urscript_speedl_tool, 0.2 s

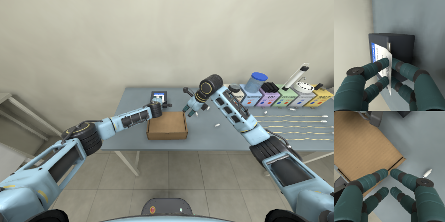R 120 465 410, -23 95 20, 65 0 76, 3, tips 19 -10 131, 19 9 131, -19 9 131, -19 -9 131. L -60 533 563, 0 54 84, 0 84 -54, 0, tips 19 4 129, 19 -6 130, -19 -6 130, -19 5 129. Base. Head 0 48. Camera 617, 0 74 67, 100 0 0

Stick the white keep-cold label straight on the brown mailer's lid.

speedl(in_tool([0.000, 0.000, 0.000, 0.00, 0.00, 0.00]), a=5) # right
rq_move(249) # right
set_thumb([0.000, 0.000, 0.000]) # right
set_index([0.000, 0.000, 0.000]) # right
set_middle([0.000, 0.000, 0.000]) # right
set_ring([0.000, 0.000, 0.000]) # right
speedl(in_tool([0.000, 0.000, 0.000, 0.00, 0.00, 0.00]), a=5) # left
rq_move(255) # left
set_thumb([0.000, 0.000, 0.000]) # left
set_index([0.000, 0.000, 0.000]) # left
set_middle([0.000, 0.000, 0.000]) # left
set_ring([0.000, 0.005, 0.006]) # left
set_base([0.000, 0.000, 0.00])
set_head([0.00, 0.00])
